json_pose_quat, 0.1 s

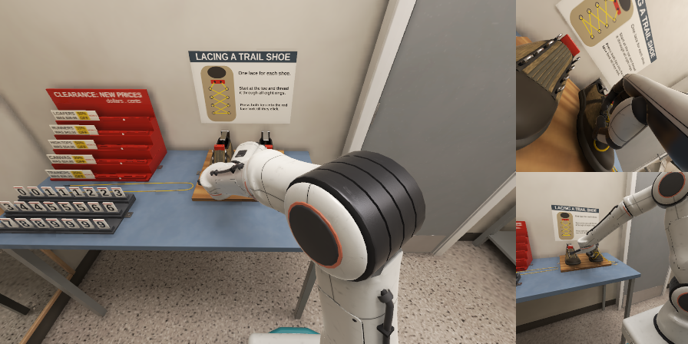R 688 169 80, 47 -43 -77, 83 -9 56, 4, tips 25 48 155, 25 85 157, 9 62 105, -14 58 93, -30 56 85. Base. Camera 27 159 587, 78 1 -63, 2 -100 0
{"arm": {"position": [0.688, 0.169, 0.080], "rotation": [0.333, 0.738, 0.585, 0.055], "gripper": 0.004, "thumb": [0.025, 0.048, 0.155], "index": [0.025, 0.085, 0.157], "middle": [0.009, 0.062, 0.105], "ring": [-0.014, 0.058, 0.093], "little": [-0.030, 0.056, 0.085]}, "base": [0.000, 0.000, 0.000]}

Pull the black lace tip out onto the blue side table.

{"arm": {"position": [0.692, 0.168, 0.080], "rotation": [0.334, 0.737, 0.584, 0.056], "gripper": 0.000, "thumb": [0.025, 0.052, 0.155], "index": [0.026, 0.081, 0.157]}}
